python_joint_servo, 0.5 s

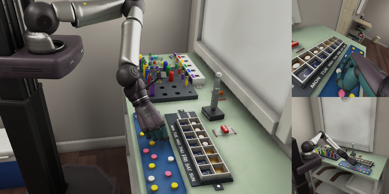R joints -33 89 -61 117 151 39 -45, 498 -205 18, 32 8 -94, 39 -92 5, 5, tips 17 32 107, 18 59 108, 7 44 66, -10 41 60, -21 40 54. Torso joints 795. Base. Camera 494 -868 571, -7 86 -51, 100 8 -1
arm.servo_j([-0.568, 1.553, -1.065, 2.036, 2.630, 0.681, -0.791])
arm.gripper.move(0.005)
arm.move_thumb(0.017, 0.032, 0.107)
arm.move_index(0.018, 0.059, 0.108)
arm.move_middle(0.007, 0.044, 0.066)
arm.move_ring(-0.010, 0.041, 0.060)
arm.move_little(-0.021, 0.040, 0.054)
torso.move(0.795)
base.move(0.000, 0.000, 0.000)

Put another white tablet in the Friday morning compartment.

arm.servo_j([-0.395, 1.507, -1.211, 1.649, 2.085, 0.642, -0.879])
arm.gripper.move(0.001)
arm.move_thumb(0.017, 0.034, 0.105)
arm.move_index(0.019, 0.055, 0.106)
arm.move_little(-0.021, 0.041, 0.054)
